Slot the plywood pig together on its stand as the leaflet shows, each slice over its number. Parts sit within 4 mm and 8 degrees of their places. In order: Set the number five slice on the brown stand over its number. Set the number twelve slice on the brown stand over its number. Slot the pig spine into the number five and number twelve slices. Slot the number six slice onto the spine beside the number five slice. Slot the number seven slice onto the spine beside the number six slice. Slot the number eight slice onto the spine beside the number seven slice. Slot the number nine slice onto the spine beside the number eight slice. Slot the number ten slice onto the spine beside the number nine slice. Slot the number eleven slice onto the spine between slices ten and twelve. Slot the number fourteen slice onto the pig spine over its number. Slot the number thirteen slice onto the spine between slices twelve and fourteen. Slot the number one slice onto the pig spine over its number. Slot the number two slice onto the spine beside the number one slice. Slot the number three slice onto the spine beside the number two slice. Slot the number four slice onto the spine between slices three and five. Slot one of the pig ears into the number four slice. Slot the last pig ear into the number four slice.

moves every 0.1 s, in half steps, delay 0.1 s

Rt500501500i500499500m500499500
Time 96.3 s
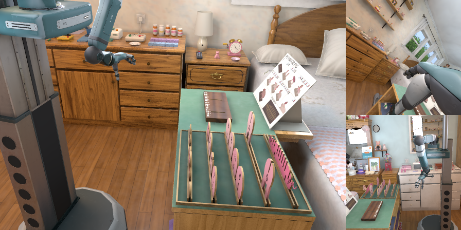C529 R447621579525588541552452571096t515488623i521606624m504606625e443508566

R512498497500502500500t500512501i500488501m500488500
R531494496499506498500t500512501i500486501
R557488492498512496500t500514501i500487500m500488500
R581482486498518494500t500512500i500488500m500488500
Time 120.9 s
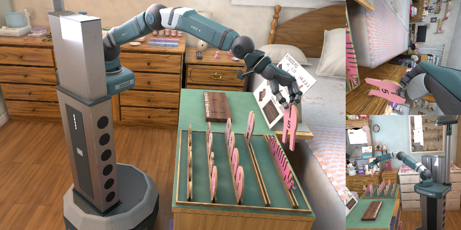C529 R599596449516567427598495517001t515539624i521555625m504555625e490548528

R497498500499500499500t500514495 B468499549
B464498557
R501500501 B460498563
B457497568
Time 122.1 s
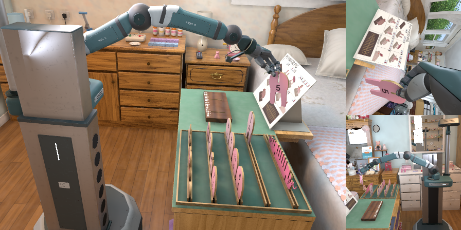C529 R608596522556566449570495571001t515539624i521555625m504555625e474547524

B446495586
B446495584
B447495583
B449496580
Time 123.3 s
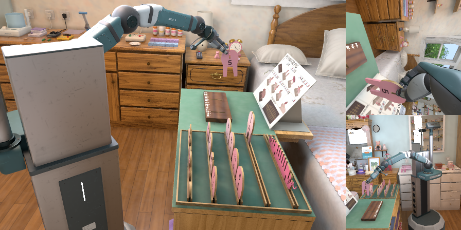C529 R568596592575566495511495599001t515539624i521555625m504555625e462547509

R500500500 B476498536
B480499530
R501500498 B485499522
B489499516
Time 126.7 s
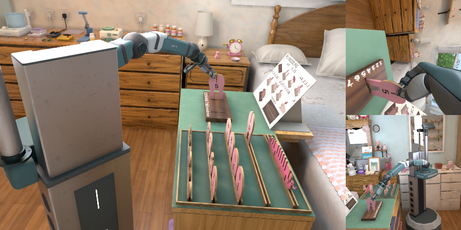C529 R560634602569573498500503600001t515539624i521555625m503554625e469571512

R498508499
R496504499
R493500500
R493500500
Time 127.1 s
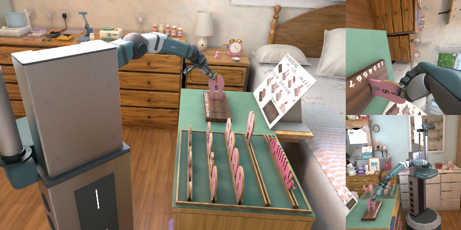C529 R560635602569573498500503600001t515539624i521555625m503554625e469572512

hold
hold
hold
R497502501
R497504501
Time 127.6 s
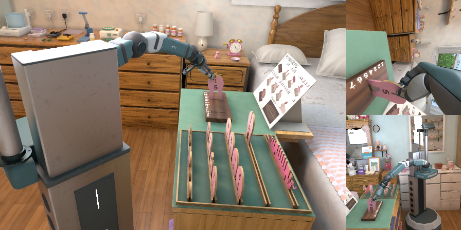C529 R559636602569573498499503600001t515539624i521555625m503554624e468571512

R499506502
R502508501
R507508500
R513506499
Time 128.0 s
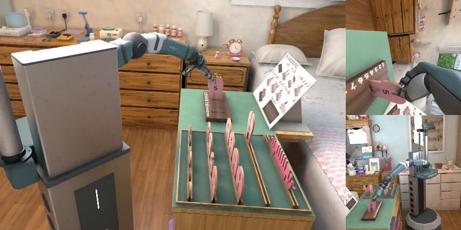C529 R559637603568573498499503600001t515539624i521555625m503554624e468571512

R514506500500502500500
R514506500
R513504499
R510504499
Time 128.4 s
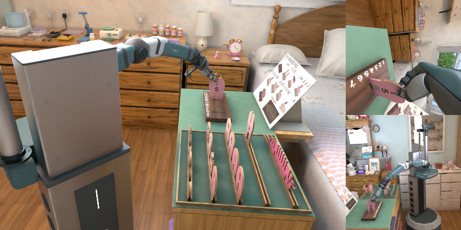C529 R562638603568573498500503600001t515539624i521555625m503554625e470576512

hold
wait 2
Rt500507498i500495498m501497499
Rt500499500i500499500m500499500
Rt500498500i500502500m500502500
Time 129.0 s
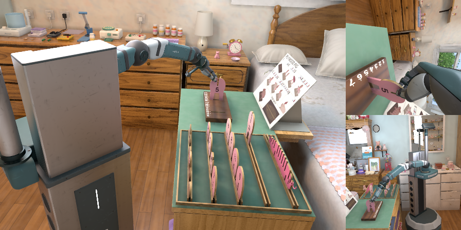C529 R563638603569573498501503600001t515539624i521555625m503554625e470579512

Rt500497500i500504500m499504500
Rt500493500i500508500m500509500
Ri500508500
Rt501496500i500504500
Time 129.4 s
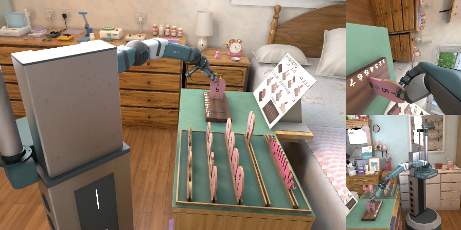C529 R563639603569573497501503600010t514534625i521559625m503559625e470579512

hold
Rm501500500
R498498499
R493488500
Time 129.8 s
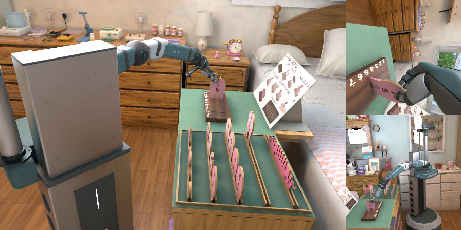C529 R563639603569573497501503600018t515530624i521563625m504564625e470579512

R483474500500498500500
R475454498501500503500
R475436495503502507500
R477436487503506509500
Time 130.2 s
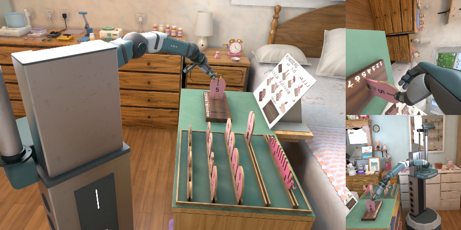C529 R559632602568573498500502600018t515530624i521563625m504564625e469571512

R478456475503510514500
R483476474504510512500
R493490486
hold
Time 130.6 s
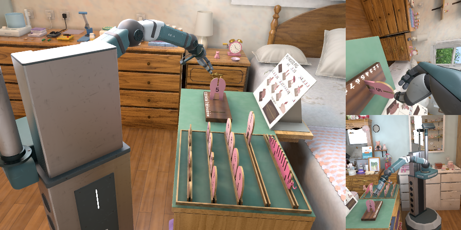C529 R555624598562578496506500600018t515530624i521563625m504564625e466559509

R500502500499500502500
hold
hold
B501500499
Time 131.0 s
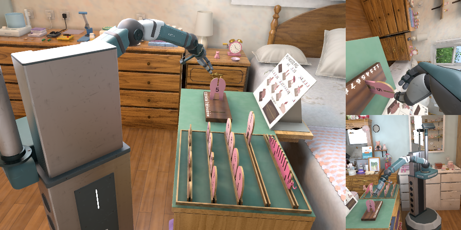C529 R555624598562579496506500600018t515530624i521563625m504564625e466558508

B505500495
R500500500 B510500490
B516500484
B521500479
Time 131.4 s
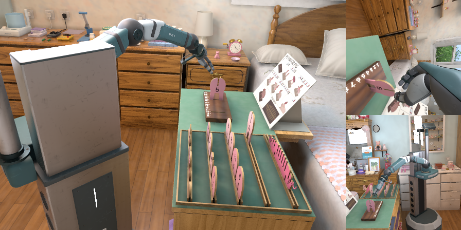C529 R557624597561579495508500600018t515530624i521563625m504564625e465558509

R501500498 B527499474
B532499469
B537499464
R500500500500500500500 B542499460
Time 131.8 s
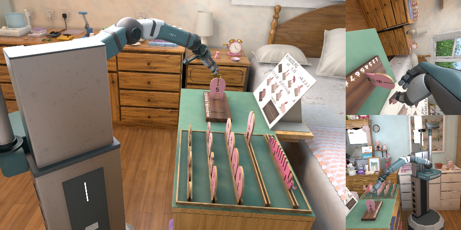C529 R562624595561579490517500599018t515530624i521563625m504564625e464558514

B547498454
B551498449
B555497445
B559497441
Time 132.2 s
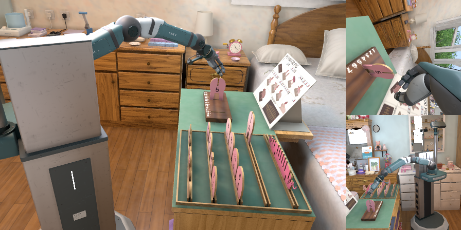C529 R570624590559579481530500595018t515530624i521563625m504564625e461558523

B562496438
R502500501 B565496435
B568496433
B571495430
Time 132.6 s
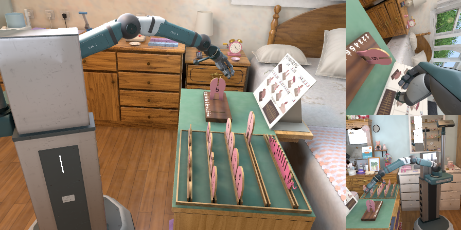C529 R579624581554579471547500588018t515530624i521563625m504564625e460558535

R500500500 B573495427
B575495426
B576495426
B577494423
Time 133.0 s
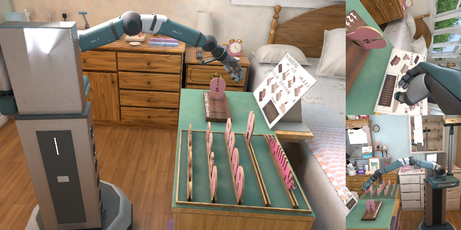C529 R587624569547579460565500576018t515530624i521563625m504564625e462559550

B577494422
B577494423
B577494425
B576494426
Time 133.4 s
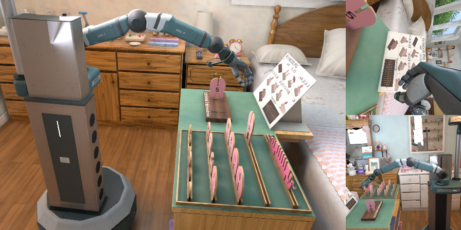C529 R593624554536579450581500559018t515530624i521563625m504564625e467559564

B575494427
B573495428
B572495430
B569495432
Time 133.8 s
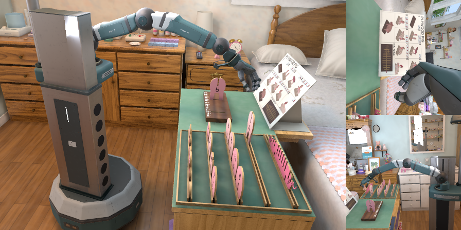C529 R596624540525579443591500540018t515530624i521563625m504564625e474559577

B566495434
B564495437
B561496442
R500500500 B557496447
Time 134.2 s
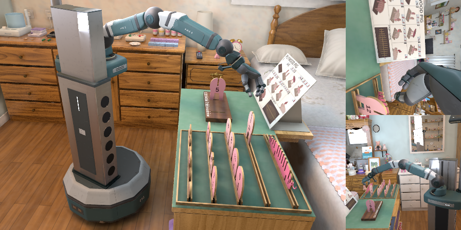C529 R595624526513579440598500521018t515530624i521563625m504564625e484559587

B553497451
R500500500 B548497456
B544498460
B539498465
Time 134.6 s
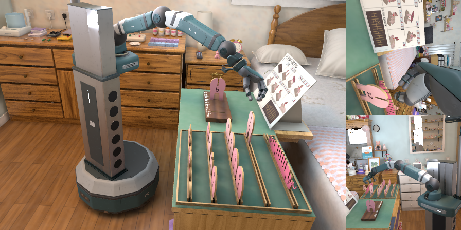C529 R593624516504579438600500506018t515530624i521563625m504564625e492558593

B534499470
B529499475
B524499481
R500500500 B518499486
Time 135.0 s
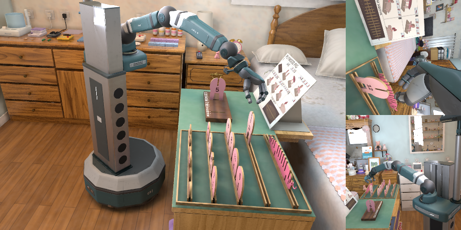C529 R591624510498579438600500497018t515530624i521563625m504564625e499558597

R502500504 B512500491
B507500494
R500498500
hold
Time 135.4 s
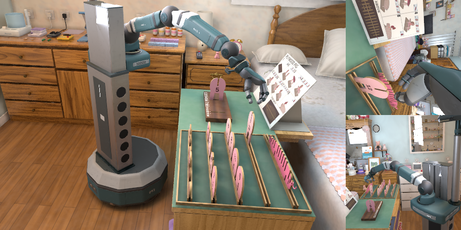C529 R592624510497579438600500495018t515530624i521563625m504564625e502558599

R498500499
hold
hold
hold
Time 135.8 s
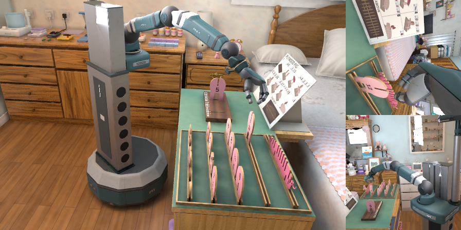C529 R592624510497579438600500494018t515530624i521563625m504564625e502558599

hold
hold
hold
R500514507t500497500i500503500m500503500
R500530514
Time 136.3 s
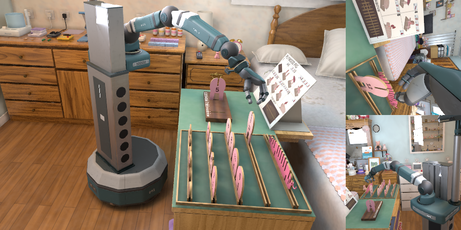C529 R592624509496579438600500494018t515530624i521563625m504564625e502558598

R498540513t500497500i500503500
R500538507500500500500
R501526503
hold
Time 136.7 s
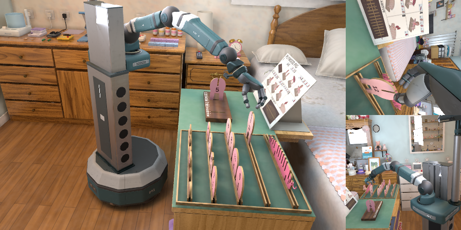C529 R592631512497579439600500495024t515527625i521567625m504566625e502559599

hold
hold
R500514500t500506500i500496500m500496500
R500526500
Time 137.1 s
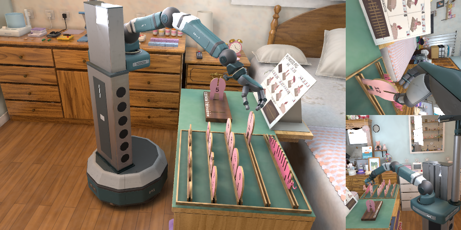C529 R592632512497579439600500495024t515527625i521567625m504566625e502560598

R500530500t500506500i500496500m500496500
R500524500t500505500i500496500m500496500
R499514502t500505500i500496500m500496500
Rt500505500i500496500m500496500
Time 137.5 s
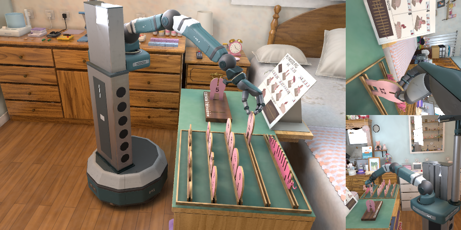C529 R592638512497579439600500495011t515534625i521561625m504561625e503562598

Rt500505500i500496500m500495500
Rt500505500i500495500m500496500
Ri500495500m500498500
Rt500503499i500499500
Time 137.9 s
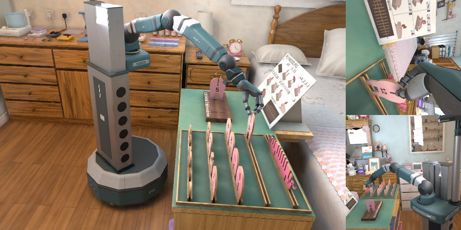C529 R592638512497579439600500495003t515538625i521557626m504557626e503562598

Rt500509497i499497498m500498499
Rt501515495i499493497m500496498
Rt502518493i499490496m500494497
R500498500t502516494
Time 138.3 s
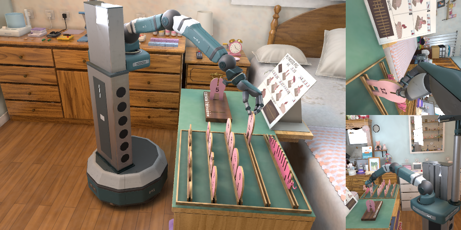C529 R592638512497579439600500495001t515540625i521557625m504557625e503562598

R500490500t502516494i499490496m500493497
R500478500
R500460500
R499444502
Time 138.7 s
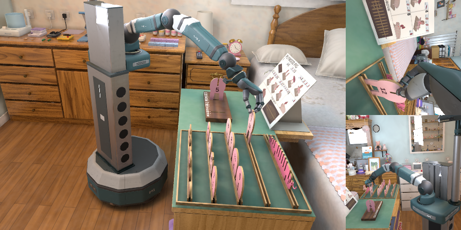C529 R592635512497579439600500495001t515540625i521556625m504556625e503562598

R499424502
R500406500499500502500
R499396497
R496394495496500499500
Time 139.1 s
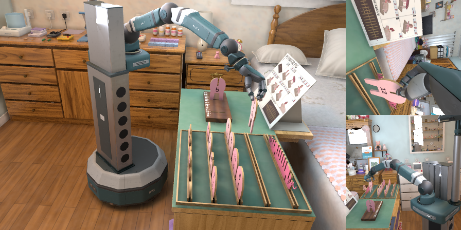C529 R592619512497579438600500495001t515540625i521556625m504556625e501555600

R490400486488498497500
R486410478478494493500
R485434475476494493500
R486458478479496495500
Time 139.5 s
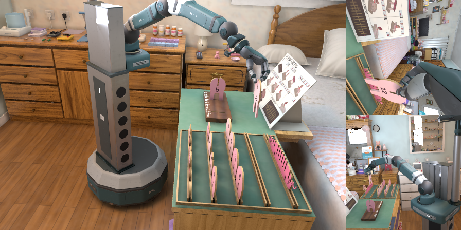C529 R590599508501572430600496498001t515540625i521556625m504556625e497547602

R490480486487498498500
hold
hold
hold
Rt501516494 B499500501
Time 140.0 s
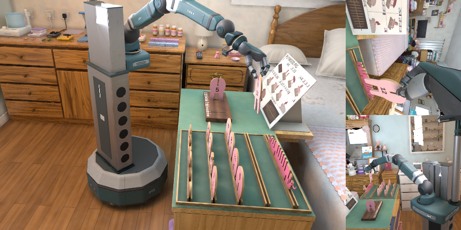C529 R589595506503566425600495500001t515540625i521556625m504556625e495544603

B496500504
B491500508
B486500512
B481500515
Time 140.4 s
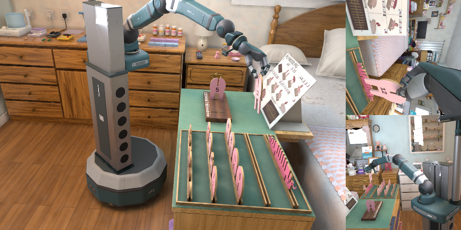C529 R589595507505566425600495502001t515540625i521556625m504556625e494544602

B477500519
B472499523
R500498500 B467499527
B462499530
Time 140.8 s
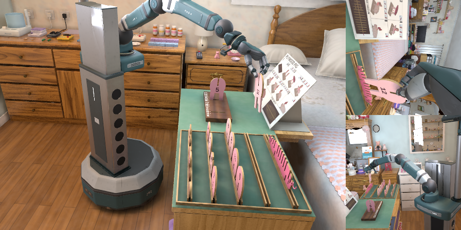C529 R590595510509566426600495508001t515540625i521556625m504556625e489544600

R500500500500500500500 B459499533
B455499538
B451498542
B447498546
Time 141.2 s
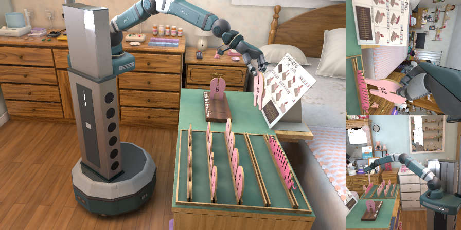C529 R590595514517566427598495518001t515540625i521556625m504556625e481544593

B443498548
B440497550
R500500500 B437497554
B434496556
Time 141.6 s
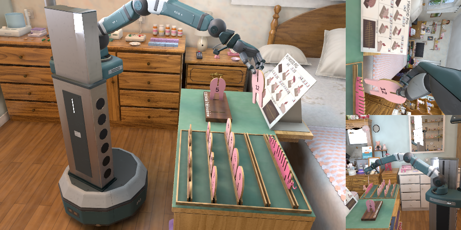C529 R590595521527566430595495532001t515540625i521556625m504556625e471544584

Rt500516494 B432496557
B430496559
B428496560
R500500500 B426496562
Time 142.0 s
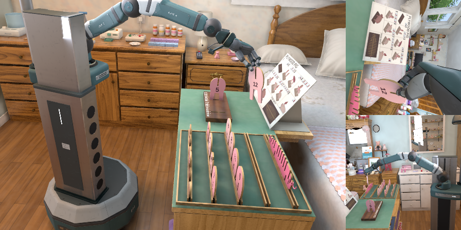C529 R588595528539566436588495548001t515540625i520556625m504556625e461544570

B424495564
B423495566
B422495565
B422495564
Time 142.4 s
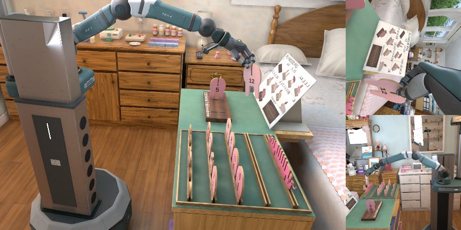C529 R585595536550566444577495563001t515540625i520556625m504556625e452544554

R501500502 B421495566
B422495566
B423495565
B424495564
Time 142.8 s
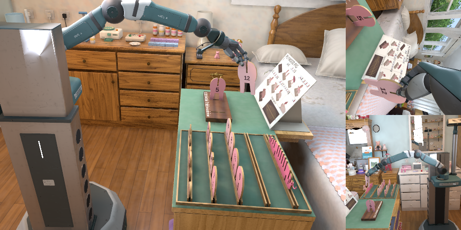C529 R581595544560566455563495577001t515540625i520556625m504556625e447544535

B424495564
B425495562
B427495561
B429495558
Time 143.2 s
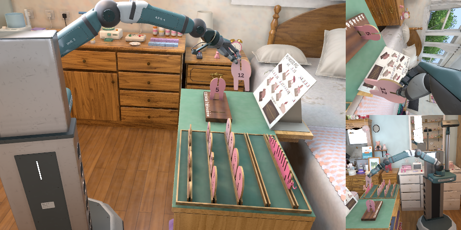C529 R575595550568566467548495588001t515540625i520556625m504556625e445544516

B431496556
B434496553
R500500498 B437496552
B439496550
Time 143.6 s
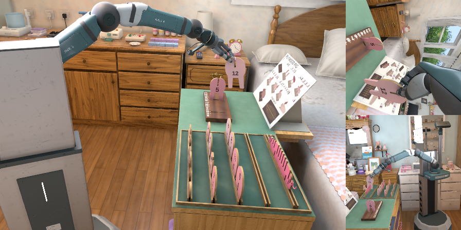C529 R569595555572566480532495595001t515540625i520556625m504556625e447544499

B442497545
B446497541
B450498538
B454498535
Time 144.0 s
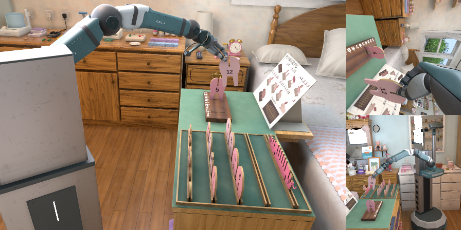C529 R563595558574566490518495598001t515540625i520556625m504556625e450544484

B457498532
R500498500 B462499529
R500500500 B466499524
B471499521
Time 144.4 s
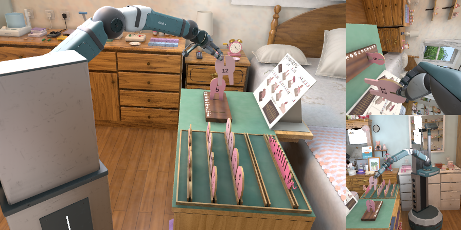C529 R559594559575566498508495600001t515540625i520556625m504556625e454544474

R500500500 B475500517
R503498499 B480500512
B484500511
B489500509
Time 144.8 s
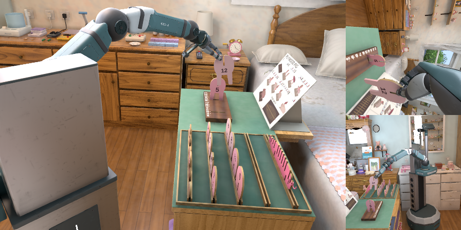C529 R558594559575566501503495600001t515540625i520556625m504556625e458544468

B494500505
hold
hold
hold
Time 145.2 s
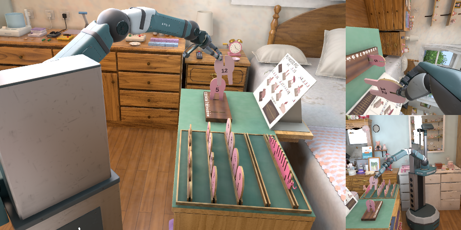C529 R558594559575566502502495600001t515540625i520556625m504556625e459544466

R502508518497500505500 B500500500
R505522537493498510500
R505554539492498512500
R502578530493498510500
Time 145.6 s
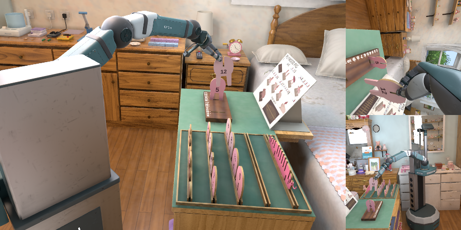C529 R558598563572570500501498600001t515540625i520556625m504556625e461550469

R499592516
R498598506
R499600502
R500594500500500500500
